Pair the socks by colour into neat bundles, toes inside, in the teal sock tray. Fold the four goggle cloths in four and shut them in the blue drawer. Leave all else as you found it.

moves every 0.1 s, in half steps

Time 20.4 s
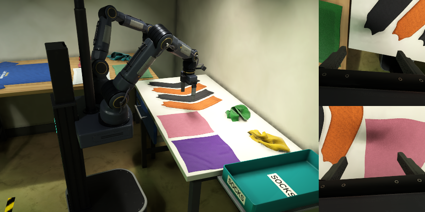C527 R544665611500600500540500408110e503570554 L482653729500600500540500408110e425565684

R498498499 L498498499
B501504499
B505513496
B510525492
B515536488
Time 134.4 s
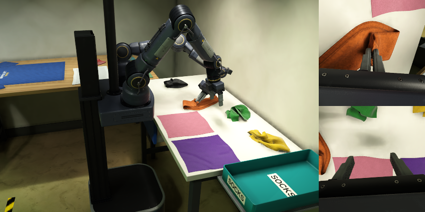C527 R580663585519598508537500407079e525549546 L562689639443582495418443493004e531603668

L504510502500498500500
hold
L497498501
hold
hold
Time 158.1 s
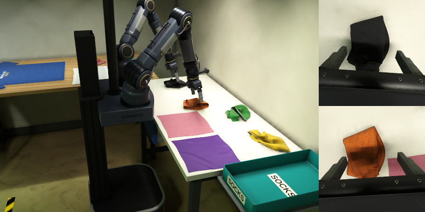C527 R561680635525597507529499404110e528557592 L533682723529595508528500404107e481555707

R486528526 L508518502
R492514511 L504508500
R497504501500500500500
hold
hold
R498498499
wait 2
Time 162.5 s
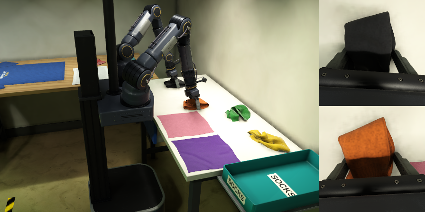C527 R560695638525597507528500404094e528566606 L534694724530595509528500404093e491565710

hold
hold
R499498497500500500497
hold
hold
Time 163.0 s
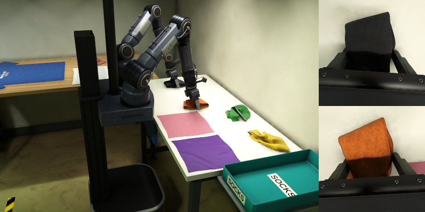C527 R560695638525597507529500404088e529566606 L534694724530595509528501404090e491565710

R498498499500500500497 L498502495497500501497
L498502495497500501509
R500500500500500500497
hold
R499500497502500501497 L498502495498500499497
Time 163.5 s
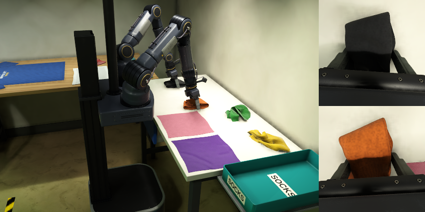C527 R560695638525597507529499404082e529567606 L534694724530595509528500404089e491565710

hold
R498498499500500500497
L497502496
R498498499501500498497 L497502496499500502497
hold
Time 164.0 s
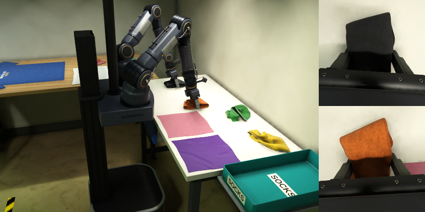C527 R560695638525597507528500404074e529566606 L534694724530595509529500404082e491565710

R497500496500500500497 L498502495498500499497
hold
L498502495498502499497
hold
L498502495497500501497
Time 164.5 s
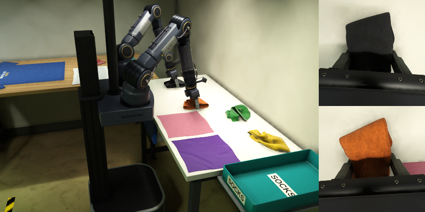C527 R560695638525597507528500404071e528566606 L534694724530595509528501404077e491565710

hold
L497502496498500499497
hold
hold
R498498499500500500497 L498502495499500502497
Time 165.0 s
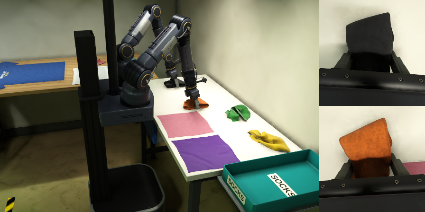C527 R560695638525597507528500404071e528566606 L534694724530595509528500404072e491565710

R498498499500500500496
R501498498500500500509 L498502495498500499497
L497502496
R498500499500500500497 L497502496497500501497
hold
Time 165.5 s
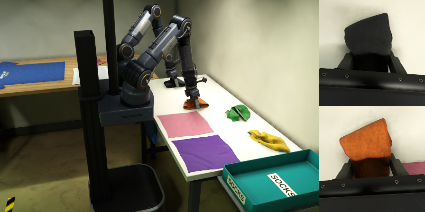C527 R560695638525597507528500404070e529567606 L534694724530595509529500404064e491565710

R498498499500500500497 L497502496500500500497
R499498497
L498502495497500501497
R498500499501500498509
L497502496500502500497
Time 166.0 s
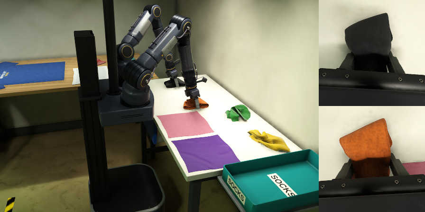C527 R560695638525597507528500404069e528566606 L534694724530595509529500404058e491565710

R499498497500500500497
R500498496500500500509 L498502495498500499497
hold
hold
hold
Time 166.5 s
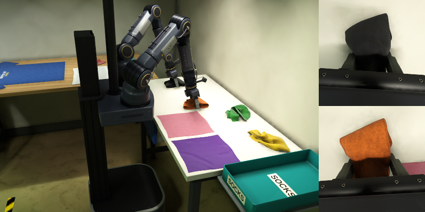C527 R560695638525596507529500404068e528566606 L534694724530595509528500404053e491565710

R499500497500500500497 L499502497499500502497
R499500497500500500509 L499502497499500502509
hold
hold
hold
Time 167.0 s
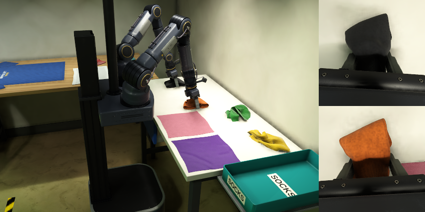C527 R560695638525597507529500404066e528566606 L534694724530595509529500404052e491565710

R498498499500500500497
R498498499500500500496
R498500499502500501509
hold
R499498497500500500497
hold
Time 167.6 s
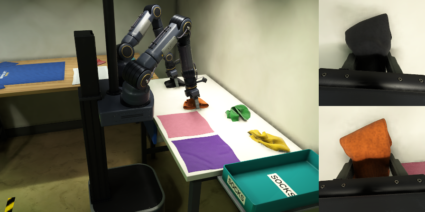C527 R560695638525597507528500404065e529566606 L534694724530595509529500404052e491565710

R498498499500500500497
R498500499500500500497
hold
L499498497500500500500
R498498499500500500509
hold
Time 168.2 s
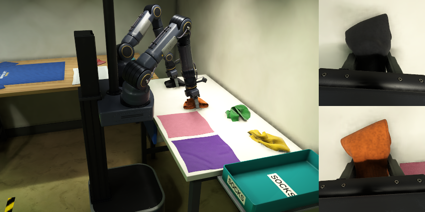C527 R560695638525597507529500404057e529566606 L534694724529595509529500404052e491565710

R499498497500500500497
hold
hold
hold
hold
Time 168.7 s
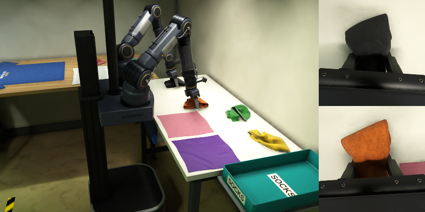C527 R560695638525597507529500404054e529566606 L534694723529595509529500404052e491565710

R498500499500500500497
hold
hold
R499498497
R499498497500500500497 L498498499500500500497
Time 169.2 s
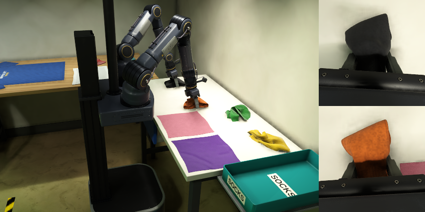C527 R560695638525597507529499404049e529566606 L534694723529595509529500404052e491565710

R499498497500500500496 L498498499500500500509
hold
R499500497501500498497 L499500497500500500497
hold
R496500498500500500497
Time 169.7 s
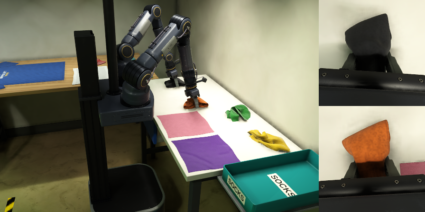C527 R560695638525597507529500404042e528566606 L534694724529595509529500404051e491565710

hold
R499498497502500501497
L498498499500500500497
R499500497500500500500
L499500497501500498497
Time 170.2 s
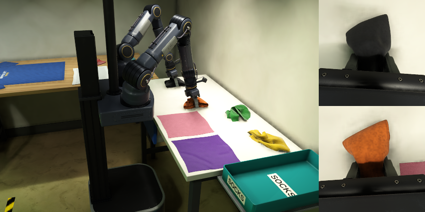C527 R560695638525597507529500404040e529566606 L534694724529595509529500404041e491565710

hold
L499498497500500500497
hold
L498498499500500500497
hold
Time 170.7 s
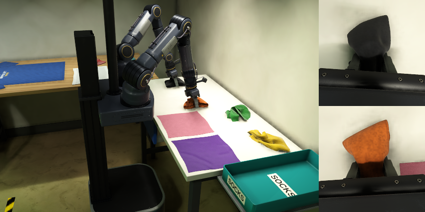C527 R560695638525597507529500404040e529566606 L534694724530595509529500404037e491565710

L499500497
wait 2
R498494499 L499494497
R498488499 L499488497
R499482497 L499482497
R499478497 L498478499500500500497
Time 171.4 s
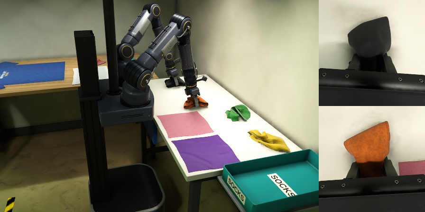C527 R560692638525597507529500404040e529565604 L534692723530595509529500404036e490563709

R499476497 L498474499500500500496
R499476497 L498476499500500500509
R499482497 L499480497
R498488499 L499486497
R498492499 L499492497
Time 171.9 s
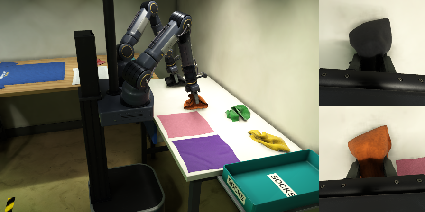C527 R560687638525597507529500404039e528562600 L534687724529595509529500404036e486560708

hold
L499498497500500500497
R499500497
L498498499500500500496
hold
hold
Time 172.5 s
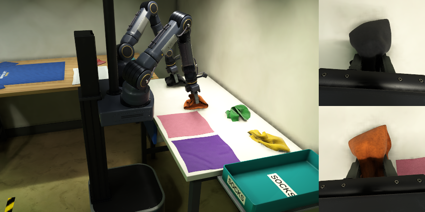C527 R560687638525597507529500404039e528561600 L534687724529595509529500404032e486559709

hold
hold
hold
L499498497500500500503
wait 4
R499504497 L498496499500500500497
R499510497 L498492499
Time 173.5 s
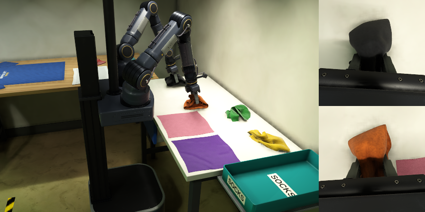C527 R560688638525597507528500404039e528562600 L534687724529595508529500404035e485559709

R498516499 L498488499
R498518499 L499486497500500500497
R498516499 L499488497
R499512497 L499492497
hold
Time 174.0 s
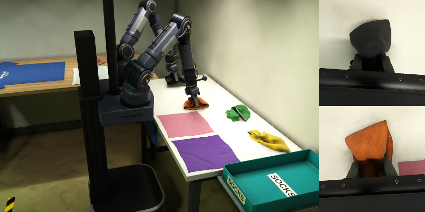C527 R560692638525597507528500404039e528565604 L534684724529595508529500404030e484558708

hold
R498500499
hold
R498500499500500500540
R499498497500500500540
R499498497500500500540
R499500497500500500540
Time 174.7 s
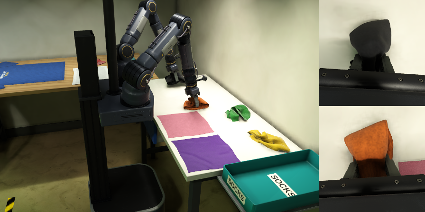C527 R560692638525597507529500404055e529565604 L534684724529595508529500404030e484558708

R499500497500500500540
R499498497500500500540
R498498499500500500534
hold
hold
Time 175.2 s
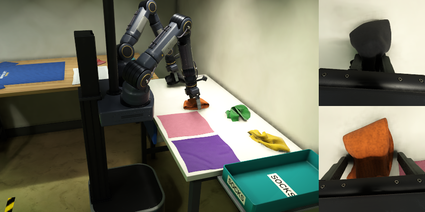C527 R560692638524597507529500404110e529565604 L534684724529595508529500404030e484558708

hold
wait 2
R499500497500500504500
R500500496498500512497
R503500495494500519500
R505502496494500524500
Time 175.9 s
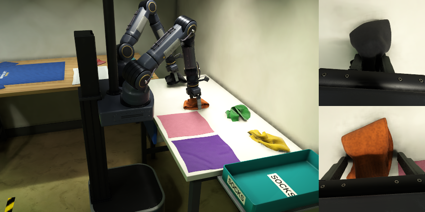C527 R560693638518598505529500404110e536568597 L534684724529595508529500404030e484558708

R502508496497500519497
R499512497497500510497
R498510499498500504500 L496496498
R500506500
R499504497
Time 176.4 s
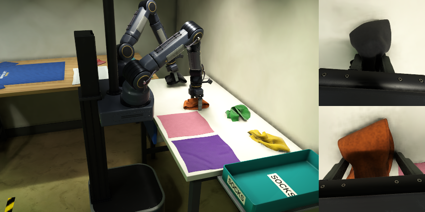C527 R561695638507600502528500404104e542573593 L534684724529595508529500404030e483558708

hold
hold
R499500497500500500497
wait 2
R499500497501500498497
R499500497500500500497
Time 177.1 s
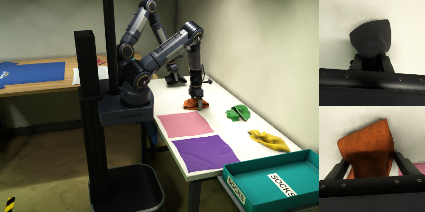C527 R561695637507600502528500404099e542573593 L534684724529595508529500404030e483558708

R499500497500500500497
R499500497500500500497
R498500499500500500497
R498500499500500500497
R498500499501500498497
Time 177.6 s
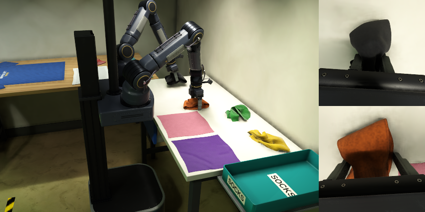C527 R561695637506600502529500404093e542573593 L534684723529595508529500404030e483558708

R498500499501500498497
R498500499500500500497
R498500499500500500497
R499500497500500500497
R499500497500500500497
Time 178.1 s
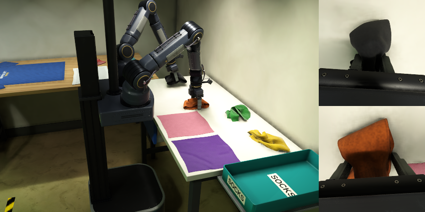C527 R561695637507600502529500404085e542573593 L534684724529595508529500404030e483558708

R499500497500500500497
hold
R499500497500500500497
hold
R499500497501502498497
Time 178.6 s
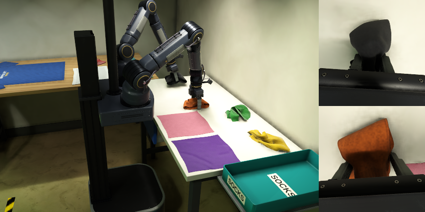C527 R561695637506600502529500404079e542573593 L534684724529595508529500404030e483558708

hold
R498500499500500500497
hold
hold
hold
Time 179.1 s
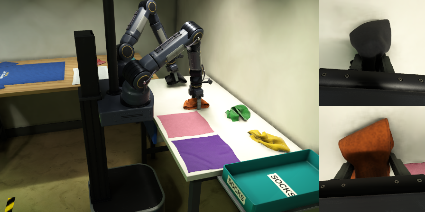C527 R561695637507600502528500404073e542573593 L534684723529595508529500404030e483558708

R499500497500500500497
hold
R499500497500500500497
hold
R499500497500500500497
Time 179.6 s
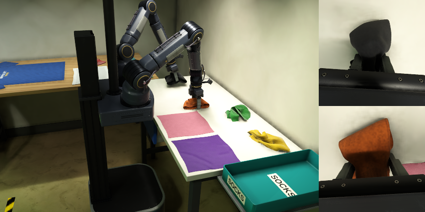C527 R561695637506600502528500404068e542573593 L534684724529595508529500404030e483558708

hold
R498500499501500498497
hold
R498500499500500500497
hold
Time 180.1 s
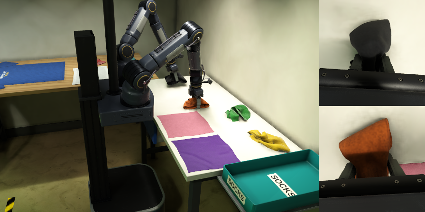C527 R561695637507600502528500404059e542573593 L534684724529595508529500404030e483558708

R499500497500500500497
hold
R499500497500500500497
hold
R499500497500500500497
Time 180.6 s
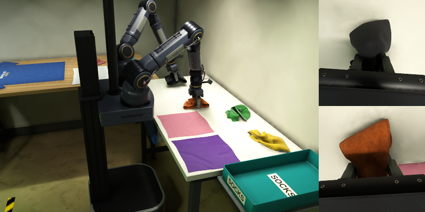C527 R561695637506600502528500404054e542573593 L534684724529595508529500404030e483558708

hold
R498500499501500498497
hold
R498500499500500500497
hold
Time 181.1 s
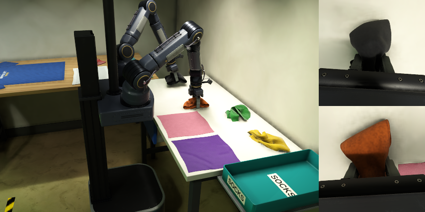C527 R561695637507600502528500404046e542573593 L534684724529595508529500404030e483558708

R499500497500500500497
hold
hold
hold
R499500497500500500497
hold
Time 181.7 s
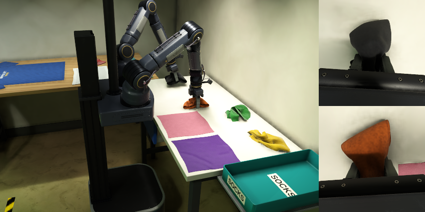C527 R561695637507600502528500404041e542573593 L534684724529595508529500404030e483558708

R498500499500500500497
hold
R499500497500500500497
hold
R499500497501500498497
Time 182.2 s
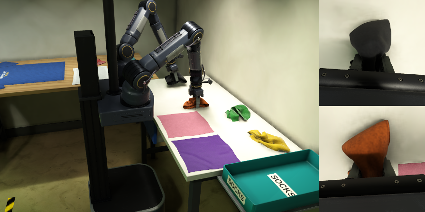C527 R561695637506600502528500404035e542573593 L534684724529595508529500404030e483558708

hold
R498500499500500500497
hold
R498500499500500500497
hold
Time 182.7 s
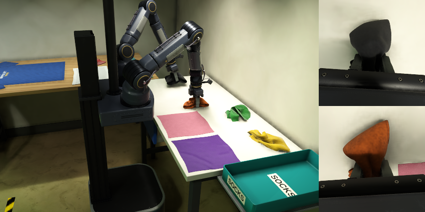C527 R561695637507600502528500404028e542573593 L534684723529595508529500404030e483558708

R498500499500500500497
hold
R498500499500500500497
hold
R499500497500500500497
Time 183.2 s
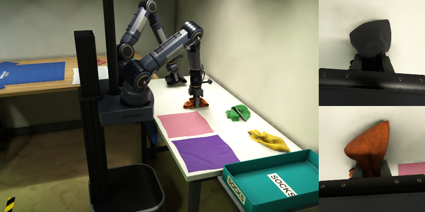C527 R561695637507600501528500404025e542573593 L534684723529595508529500404030e483558708

hold
R499500497500500500497
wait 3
R498496499
R498488499
R499480497
